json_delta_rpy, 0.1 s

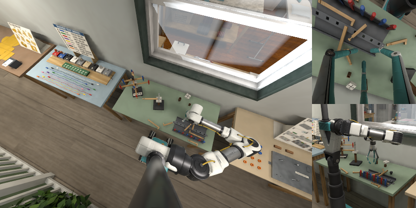R 400 -164 132, 0 0 -100, 8 100 0, 46, tips 0 -29 199, 25 15 199, -26 14 199. Base. Camera 37 15 1178, 35 15 -92, 39 -92 0

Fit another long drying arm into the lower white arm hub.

{"arm": {"position": {"x": -4.3, "y": -19.9, "z": -13.8}, "rotation": {"roll": 0.2, "pitch": -0.4, "yaw": 0.8}}}
